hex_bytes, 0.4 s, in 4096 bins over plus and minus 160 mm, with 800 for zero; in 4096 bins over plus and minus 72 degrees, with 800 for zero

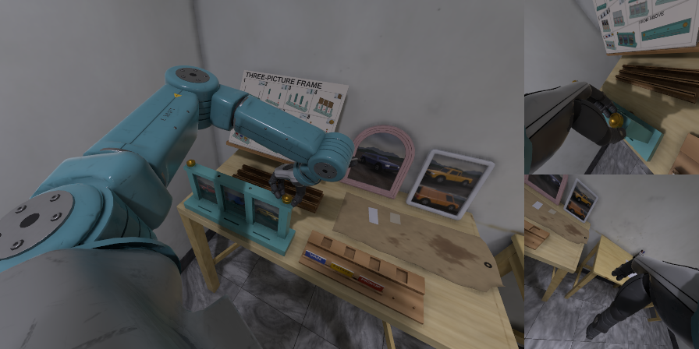R 468 321 -133, 0 100 0, 77 0 64, 96, tips 15 -12 123, 21 106 124, 4 106 125. L 68 411 402, 0 100 0, 64 0 -77, 33, tips 15 -23 124, 21 -71 126, 4 -70 125. Base. Head 51 39. Camera 604, 0 63 77, 100 0 0

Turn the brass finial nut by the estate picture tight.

8008008008008008000008008008008008008008008008007F97FF7FD8018057FAB738017CD80D800851800800837801800800800800800
